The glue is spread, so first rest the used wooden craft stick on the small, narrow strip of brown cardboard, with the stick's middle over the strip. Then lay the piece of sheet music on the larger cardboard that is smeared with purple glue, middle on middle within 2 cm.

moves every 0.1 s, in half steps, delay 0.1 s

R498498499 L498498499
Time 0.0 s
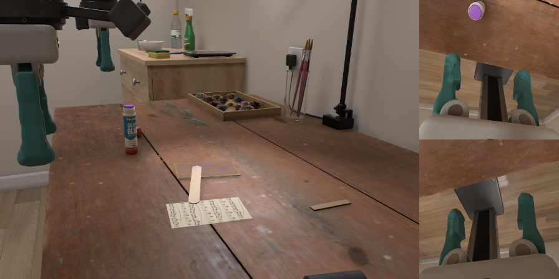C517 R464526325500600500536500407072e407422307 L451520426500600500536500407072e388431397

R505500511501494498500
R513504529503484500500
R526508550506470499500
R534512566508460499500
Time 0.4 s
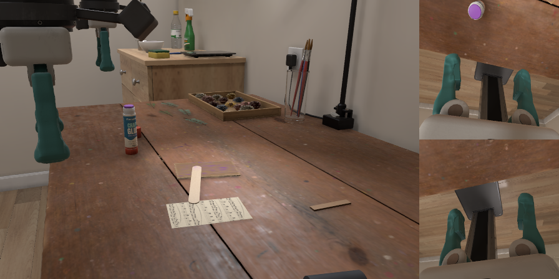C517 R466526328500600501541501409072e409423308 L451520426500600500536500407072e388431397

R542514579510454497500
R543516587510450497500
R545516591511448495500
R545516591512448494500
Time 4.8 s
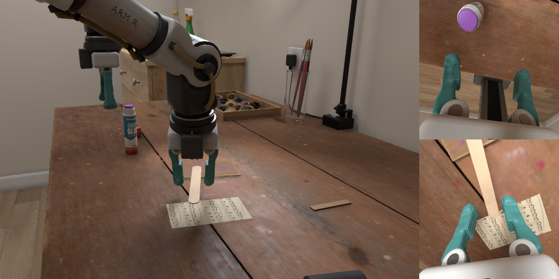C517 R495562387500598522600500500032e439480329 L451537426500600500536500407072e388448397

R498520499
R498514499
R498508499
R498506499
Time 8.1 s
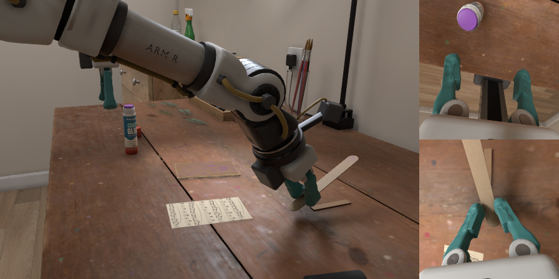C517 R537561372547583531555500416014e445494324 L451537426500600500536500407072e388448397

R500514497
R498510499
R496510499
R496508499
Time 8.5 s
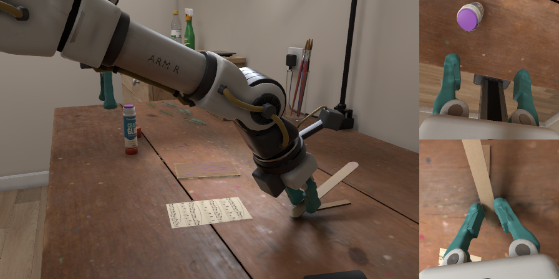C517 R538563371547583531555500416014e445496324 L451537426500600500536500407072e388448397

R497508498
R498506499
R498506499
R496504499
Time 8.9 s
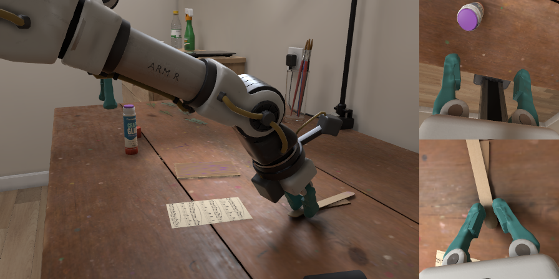C517 R538565371547583531555500417011e445497324 L451537426500600500536500407072e388448397

hold
hold
hold
hold
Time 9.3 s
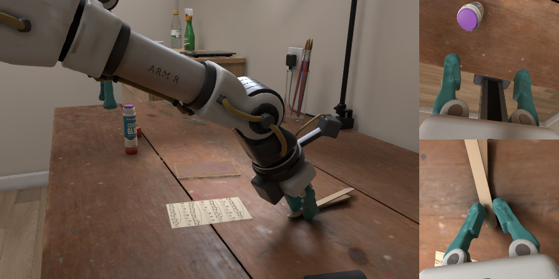C517 R537566371547583531555500416011e445498324 L451537426500600500536500407072e388448397

R497496498
R497494498500500500517
R498492499
R498490499
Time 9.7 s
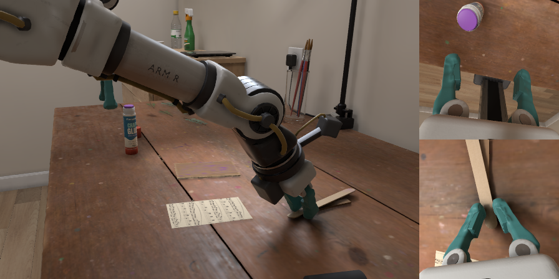C517 R537566371547583531555500417011e445497324 L451537426500600500536500407072e388448397

hold
hold
hold
hold
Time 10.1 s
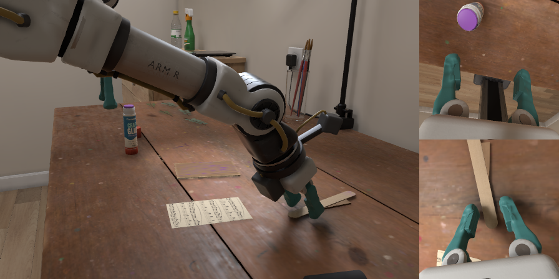C517 R538565371547583531555500416028e445497324 L451537426500600500536500407072e388448397

hold
hold
hold
R496498499
hold
R496496499
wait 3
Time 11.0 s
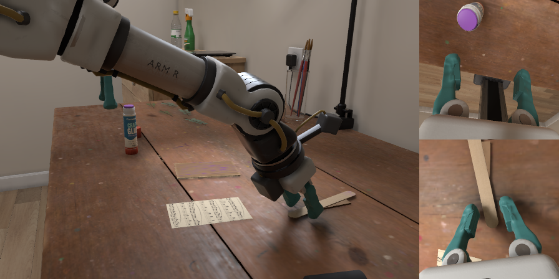C517 R537565371547583531555500416028e445496324 L451537426500600500536500407072e388448397

R494482498 L508500481501502496460
R489466495500500500540 L520502462501502491460
R484446484499502502540 L533506440502504487460
R478436472498504503540 L545508427504506483500
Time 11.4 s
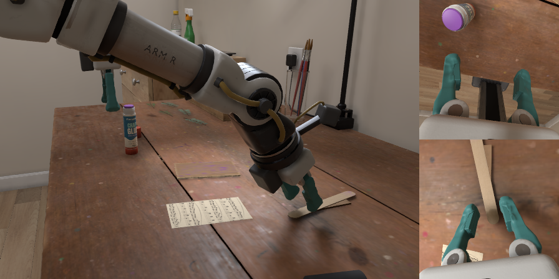C517 R536560371547583531555500416028e445492324 L454538421504600501535499406067e388448396

R470438452498506506540 L556512417505506479462
R466446431496508509523 L563518412506506477500
R462460416495512514500 L566522412506506477500
R461468411494514515500 L569526414506508477500
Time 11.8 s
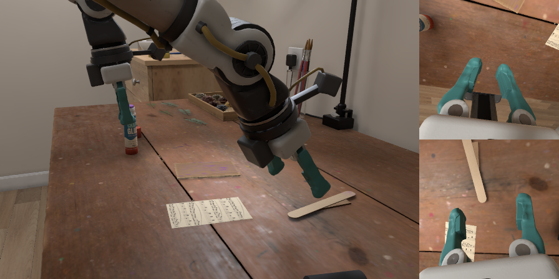C517 R531549360545585527551500414068e441475319 L466542405517598504531499405020e391448390

R462470409492514514500 L573530419506506477500
R462472412492512514500 L573532425505506479500
R464474416493512513500 L576532424506506477500
R466476427495512511500 L575532426506506477500
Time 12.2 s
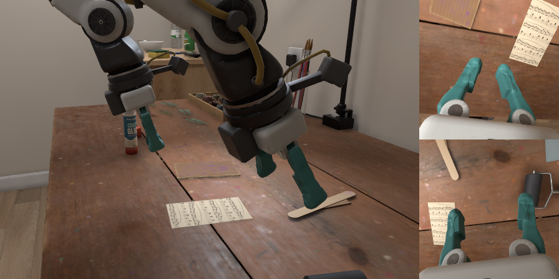C517 R524543342539590519543501410072e436463313 L481548389531595507527499404020e399454383

R473480439493510510500 L569530431507506480500
R479484453494508508500 L558526443506506482500
R487490473 L544520455503504485500
L533514467504502488500
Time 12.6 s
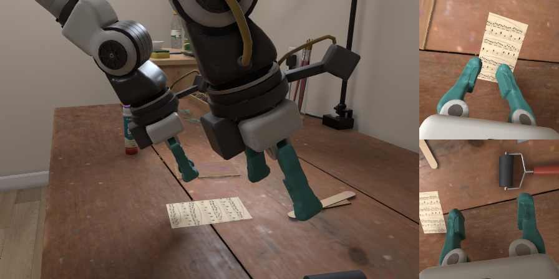C517 R519540331536592514537500407072e432457309 L495554376542590510523500403020e406464374

L518506481
hold
hold
hold
hold
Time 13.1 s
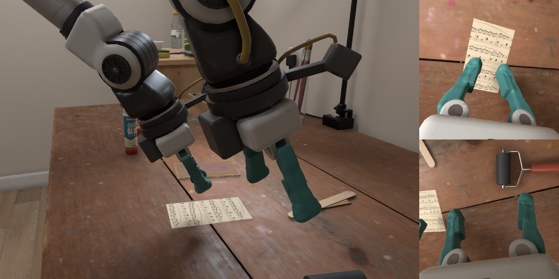C517 R519540330535593514536500407072e431456308 L499556373546588511522500403020e408468370

hold
R499498502 L496496502
R498498503
R498498503
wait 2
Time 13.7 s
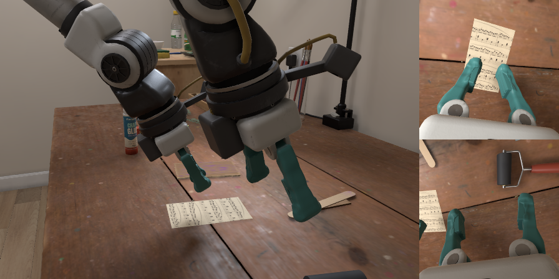C517 R519540331535593514536500407072e432456309 L499555373546588511522500403020e408467370

L503510502
L509520504
L514532505
L512536504500502500500
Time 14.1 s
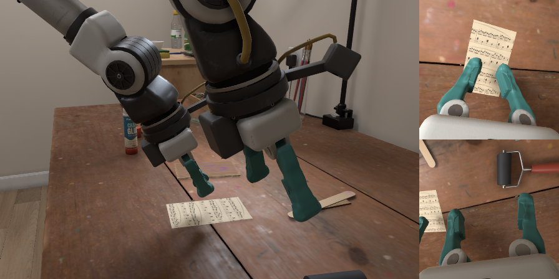C517 R519540331535593514536500407072e432456309 L500558373545588511523500403020e409469371

L508532503
L502524501
L499516502
L497512500
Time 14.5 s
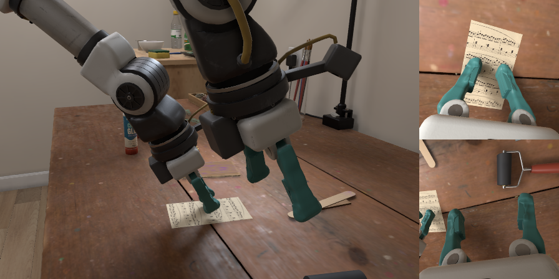C517 R519540331535593514536500407072e432456309 L502564374545589510522500402020e412475371

L497508500
L497506500
L497506500
hold
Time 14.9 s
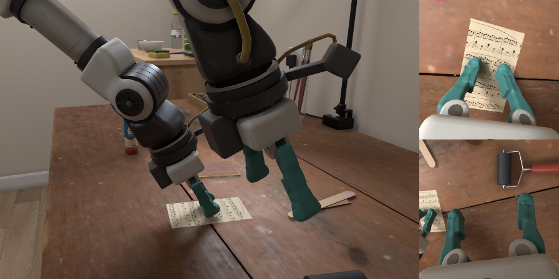C517 R519540331535593514536500407072e432456309 L502566374546588510522500402020e413476371

L497506500500500500490
L497506500500500500490
L497506500500500500490
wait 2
L497504500499500502493
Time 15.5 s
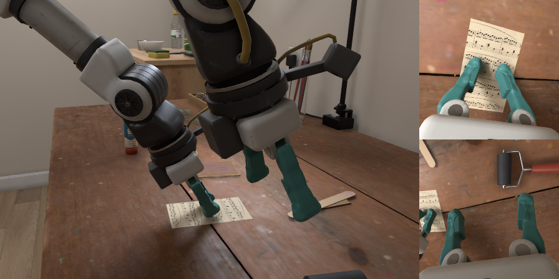C517 R519540331535593514536500407072e432456309 L502566374546588510522500402019e413476371

L497504500499500502495
L497504500500500500495
L497504500500500500495
hold
